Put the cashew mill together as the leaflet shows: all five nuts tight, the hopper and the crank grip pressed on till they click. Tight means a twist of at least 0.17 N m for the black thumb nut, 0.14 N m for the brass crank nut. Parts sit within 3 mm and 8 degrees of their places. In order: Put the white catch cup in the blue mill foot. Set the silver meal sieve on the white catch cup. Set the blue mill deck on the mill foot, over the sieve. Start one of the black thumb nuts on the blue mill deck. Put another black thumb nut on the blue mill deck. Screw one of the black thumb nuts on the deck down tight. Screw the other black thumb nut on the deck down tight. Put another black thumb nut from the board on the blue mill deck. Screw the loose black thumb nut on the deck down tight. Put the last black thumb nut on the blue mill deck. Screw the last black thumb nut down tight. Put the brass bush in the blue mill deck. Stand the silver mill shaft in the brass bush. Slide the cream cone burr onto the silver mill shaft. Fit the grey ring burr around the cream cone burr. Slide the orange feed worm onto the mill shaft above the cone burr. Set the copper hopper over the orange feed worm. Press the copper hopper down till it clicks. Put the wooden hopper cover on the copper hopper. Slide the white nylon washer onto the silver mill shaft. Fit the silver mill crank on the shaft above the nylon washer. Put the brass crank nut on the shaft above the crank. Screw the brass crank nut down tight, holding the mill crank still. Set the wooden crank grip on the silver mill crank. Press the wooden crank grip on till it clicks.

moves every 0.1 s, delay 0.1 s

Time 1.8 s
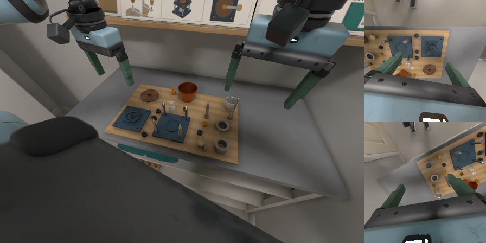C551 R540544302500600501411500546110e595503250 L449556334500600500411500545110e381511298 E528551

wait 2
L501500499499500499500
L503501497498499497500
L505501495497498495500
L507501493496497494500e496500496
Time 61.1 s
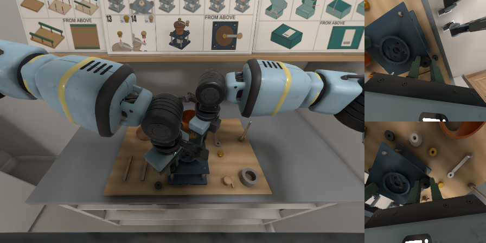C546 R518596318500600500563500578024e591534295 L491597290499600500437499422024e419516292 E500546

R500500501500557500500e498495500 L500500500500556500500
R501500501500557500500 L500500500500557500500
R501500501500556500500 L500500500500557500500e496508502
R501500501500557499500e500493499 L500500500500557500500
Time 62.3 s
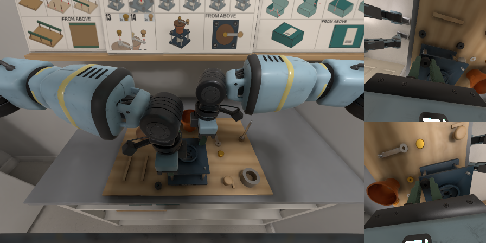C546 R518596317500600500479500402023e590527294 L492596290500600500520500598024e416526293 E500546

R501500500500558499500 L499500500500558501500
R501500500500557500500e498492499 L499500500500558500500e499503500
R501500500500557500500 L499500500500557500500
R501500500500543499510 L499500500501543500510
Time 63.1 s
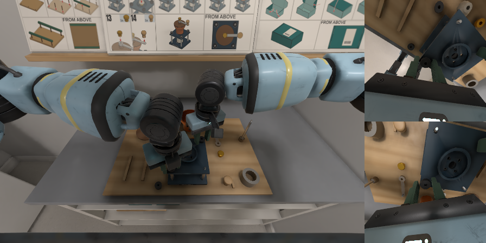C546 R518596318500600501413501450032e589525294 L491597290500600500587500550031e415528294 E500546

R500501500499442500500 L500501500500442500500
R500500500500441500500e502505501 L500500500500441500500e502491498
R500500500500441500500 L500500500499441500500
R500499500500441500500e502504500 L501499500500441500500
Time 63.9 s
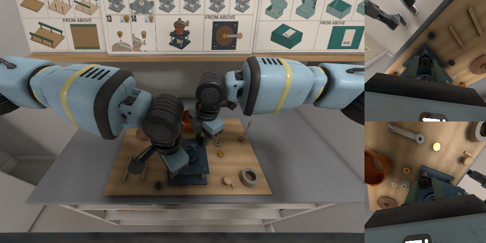C546 R518596318500600500566500425032e591530295 L491597290499600500434500575031e417523293 E500546

R500500500500443500500e501504500 L499500500500443500500e502492499
R500500500500443500500 L500500500500444500500
R500500500500443500500e501502500 L501500500499444500500e503491498
R500500500500444500500 L500500500499443500500
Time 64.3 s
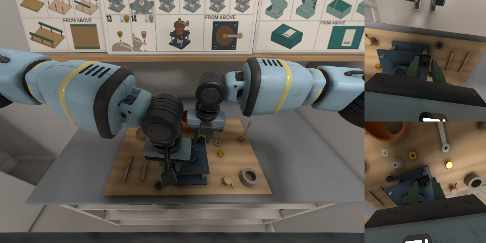C546 R518596318500600501600500501032e591532295 L491597291500600500400500499031e417520292 E500546

R500499500500444500500 L500500500500443500500
R500500500500444500500e501503500 L500500500500444500500e503490497
R500501500500458500500 L500500500500458500500
R500500500500481500500 L500500500500481500500
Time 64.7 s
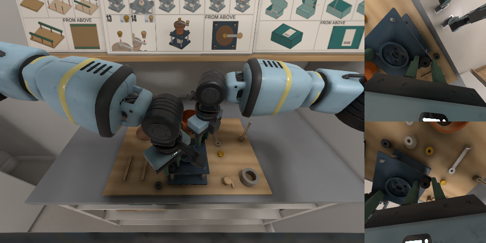C546 R518596318500600501559499580032e591534295 L491597290499600500441499419031e419515291 E500546

L500500500
hold
R500500500500500500487 L500500500500501500487
R500500500500515500500 L500500500500515500500
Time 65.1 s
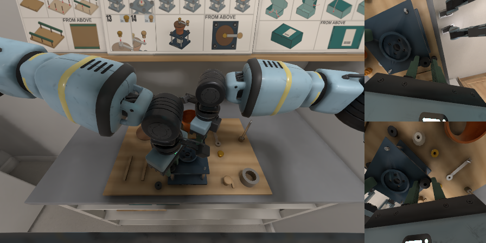C546 R518596318500600501552499586031e591534295 L491597290499600499448499414031e419515291 E500546

R500500500500538500500e499497500 L500500500500538500500
R500500500500552500500 L500500500500552500500
R501500500500556500500e500495499 L500500500500556499500e497507503
R501500500500557500500 L500500500500557499500
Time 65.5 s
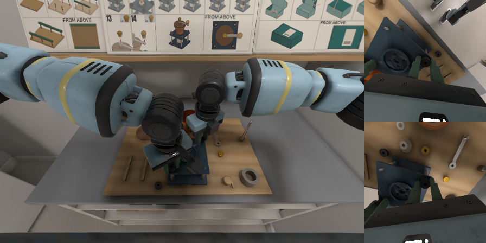C546 R518596317500600501594500534023e591533295 L492597290500600499406499466024e418519292 E500546

R501500501500557500500e498495500 L500500500501557500500
R501500501500557500500 L499500500501556500500
R501500501500557500500 L499500500500556500500e498506501
R501500501500557499500e500493499 L499500500500557500500
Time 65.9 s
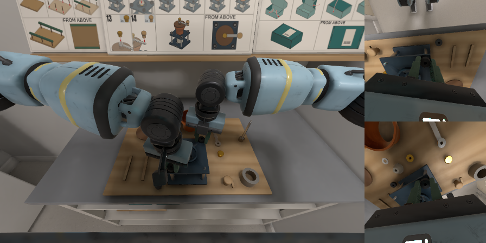C546 R518596318500600500592501460023e591531295 L492597290500600500408500539024e417522293 E500546

R501500500500558499500 L499500500500558500500
R501500500500559499500 L499500500500559501500
R502500500500559499500e499494499 L499500500500559501500e499507502
R502500500500559499500 L499500500501560500500
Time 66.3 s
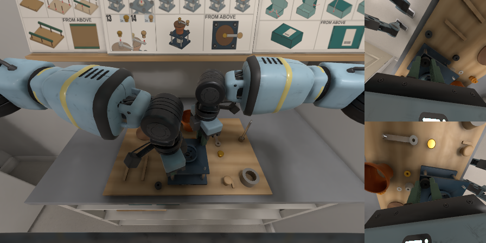C546 R518596317500600500528501404023e590530295 L492597290500600499472501596024e416525293 E500546

R501500500500560500500e499493499 L499500500501560500500e499504500
R501500500500559500500 L499500500501559501500
R501500500500558500500e498492499 L499500500501558501500
R501500500500557500500 L499500500501557500500e499503500
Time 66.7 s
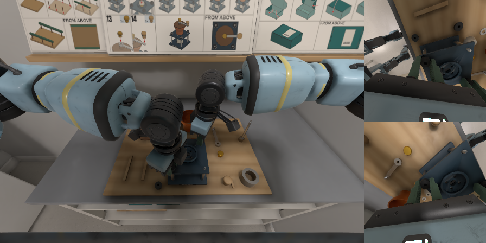C546 R518596318500600501443500418023e590527295 L492597290500600500557500582024e416528294 E500546

R501500500500557499500 L499500500500557500500
R501500500500549499510 L499500500500549500510
R501500500500510500509 L499500500500509500507
R500500500500467500500 L500500500500467500500e501496500
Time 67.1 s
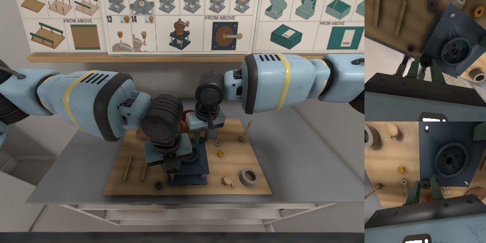C546 R518596318500600501404500471032e590525294 L491597291500600499595500530031e415530294 E500546

R500500500500447500500e501505501 L501500500500448500500
R500500500500443500500 L500500500500443500500
R500498500500442500500e501502500 L500499500500442500500
R500502499500441499500 L500501500499441500500e502493499
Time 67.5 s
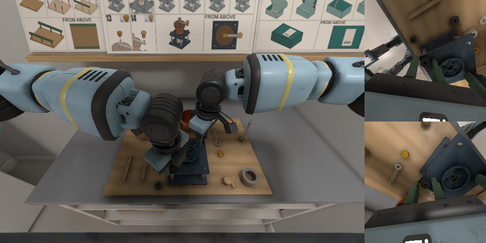C546 R518596318500600500457500410032e590527294 L491597290500600500543500590031e415527294 E500546

R500500500500441500500 L500500500500441500500
R500500500500441500500 L500500500500441500500
R500500500500441500500e501506501 L500500499499441500500e502494499
R500500500500440500500 L500500500499440500500
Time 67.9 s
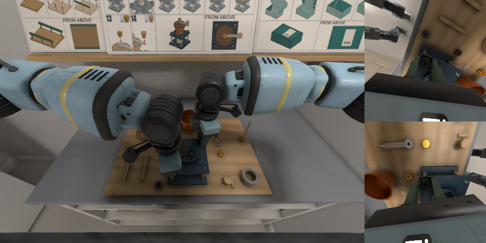C546 R518596318500600500533500406032e590529295 L491597290500600500467500594031e416525293 E500546

R500500500500441500500e501503500 L500500500500441500500
R500500501500443500500 L501500500500442500500
R500500501500443500500 L500499500500443500500e503491498
R500501499500443500500 L499500500500443500500
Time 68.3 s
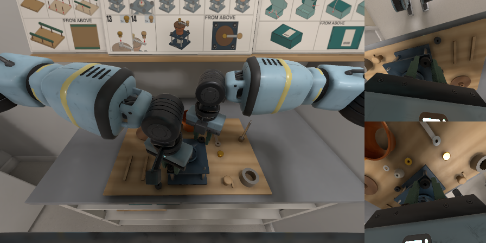C546 R518596318500600500594500465032e591531295 L492597290499600500406500535031e417522293 E500546

R500500500500443500500e502503500 L500499500500444499500
R500501500500443500500 L500501500499444499500e502493499
R500500500500444500500 L500500500500443500500
R500499500500444501500e501502500 L501499500500443500500
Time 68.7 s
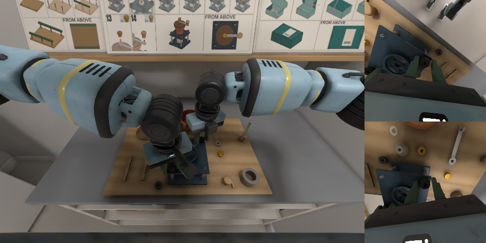C546 R518596318500600501582499557032e591533295 L491597290500600500418500443031e418518292 E500546

R500500500500465500487 L500500500500465500488
R500500500500509500500 L500500500500510500500
R500500500500543500500 L500500500500544500500e498506502
R500500501500556500500 L500500500500555500500
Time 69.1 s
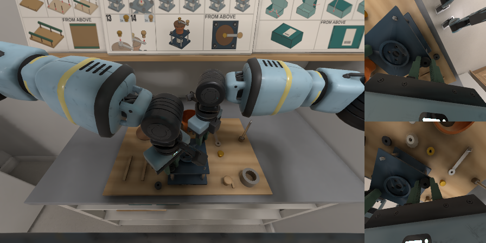C546 R518596317500600500583500556024e591533295 L492597290500600500417500444024e418518292 E500546

R500500501500557500500e499496500 L500500500500556500500e497508500
R501500501500557500500 L500500500500557500500
R501500501500558500500e500494499 L500500500500557500500e498507502
R501500501500558499500 L499500500500557500500
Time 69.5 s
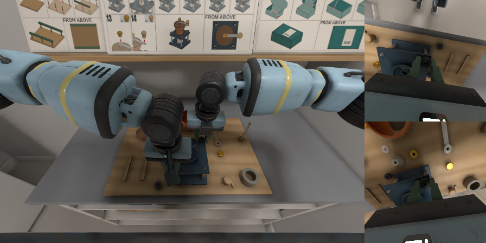C546 R518596317499600500597501475024e591532295 L492597290500600500403500525023e417522293 E500546

R501500501500557499500 L499500500500557500500e498507501
R501500501500558499500 L499500500500558500500
R502500501500559499500e499494499 L500500500501558500500e499504501
R502500500500560499500 L500500500501559500500
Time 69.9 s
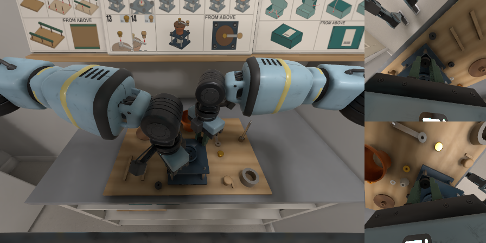C546 R518596318499600500553500415024e591531295 L492597290500600499447501585023e416524293 E500546

R502500500500560499500e499492499 L500500500501560500500
R502500500500560499500 L500500500501560501500
R502500500500560499500 L500500500501559501500e500504501
R502500500500559499500 L500500500501558500500
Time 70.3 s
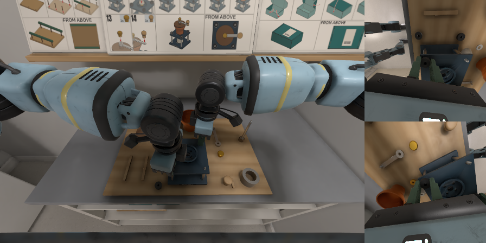C546 R518596318500600501457500410024e590527295 L492597290500600500543500590023e416528294 E500546

R502500499500558499500e499492499 L500500500501558500500e500502500
R502500499499557499500 L500500500501557500500
R502500499499554500510e498493499 L500500500500553500510
R502500499500519500508 L500500500500518500509
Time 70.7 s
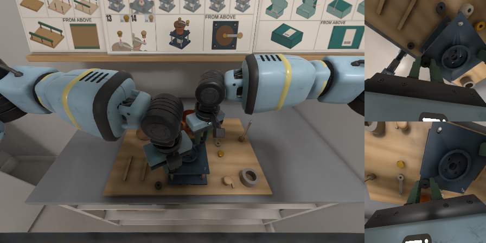C546 R518596318500600500407500463026e589526294 L492597290500600500593500536023e416529294 E500546

R500500499500473500500 L500500500501473500500
R499501499500449500500e500506501 L500501499500450500500e501496500
R500500501500444500500 L500500500500444500500
R500499501500444500500 L500500500500443500500e501493499
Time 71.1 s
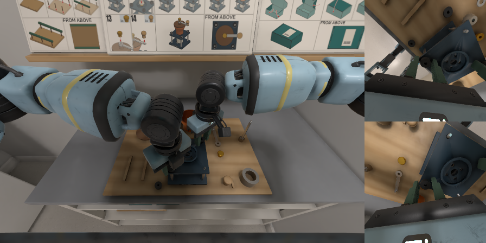C546 R518596317500600500435500424032e590526294 L491597290500600500565500576032e416528294 E500546

R500499500500443500500 L500500500500443500500
R500500499500443500500e499504501 L500500500499443500500
R500501500500443500500 L500500500499443500500e501493499
R500500500500443500500 L500499500500444500500
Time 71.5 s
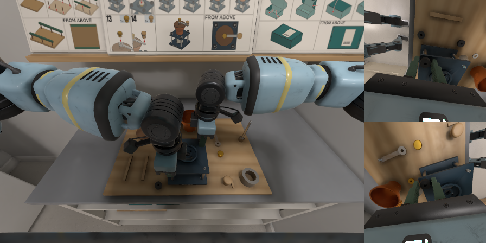C546 R518596318500600500515500401032e590529295 L491597290500600499485500599032e416525293 E500546

R500500500500443500500 L500500500500443500500
R500500500500443500500e501503500 L500500500500443500500e501494499
R500500500500444500500 L500500500500444500500
R500500500500444500500 L500500500500443499500e501492498
